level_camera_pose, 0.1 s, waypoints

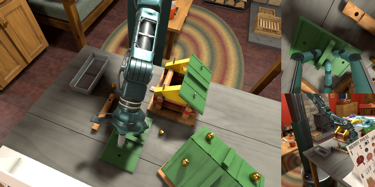R -27 568 229, -1 100 -3, 36 3 93, 34, tips 0 -30 152, 20 12 151, -20 12 151. Base. Camera 590, 2 82 57, 100 -2 0
R493642307499600497536503593034t500500500i500500500m500500500 B500500500

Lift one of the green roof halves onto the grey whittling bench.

R493637307499600497536503593041t500501500i504502501m496502501
